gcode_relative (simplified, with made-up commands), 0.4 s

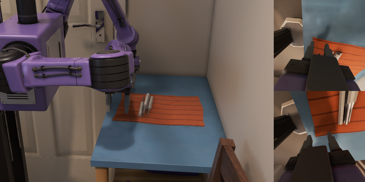R 341 -12 823, 0 0 -100, 100 -10 0, 54. L 371 206 825, 0 1 -100, 99 -11 0, 36. Base. Camera 402 -1086 1377, 1 91 -41, 100 0 2

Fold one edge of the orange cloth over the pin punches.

T2 G91 G1 X-2.1 Y-3.0 Z-0.9
